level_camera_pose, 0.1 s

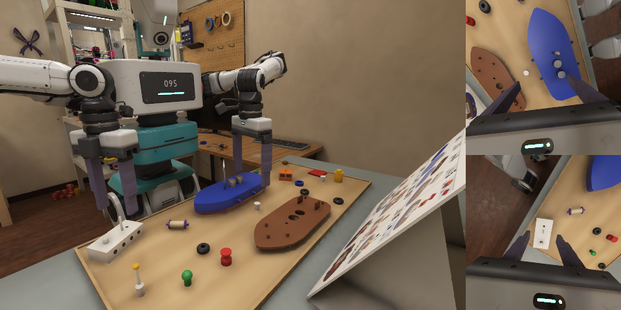R -260 242 448, 0 100 0, 95 0 -32, 70. L 45 247 626, 0 100 0, -51 0 86, 126. Base. Camera 1161, -1 29 96, 100 3 0
R435560362500600500595500468070 L511562406500600500449500586126 B500500500

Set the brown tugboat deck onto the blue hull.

L520562395500600500440500580126
